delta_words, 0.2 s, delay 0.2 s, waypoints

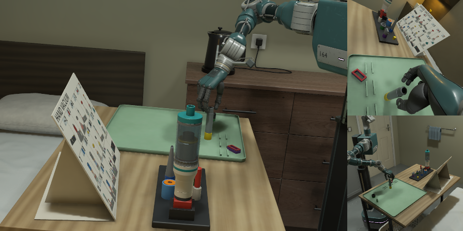R 167 491 1653, 0 100 0, -73 0 -68, 41, tips 15 19 125, 24 75 125, 6 75 126, -10 40 66, -22 39 59. Base. Camera 615, 2 31 95, 100 -7 0

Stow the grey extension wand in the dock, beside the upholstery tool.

R right 1 down 23 away 1 tipaway 0 close 14t500506500i500492500m500492500r500500500l500500500 B500500500
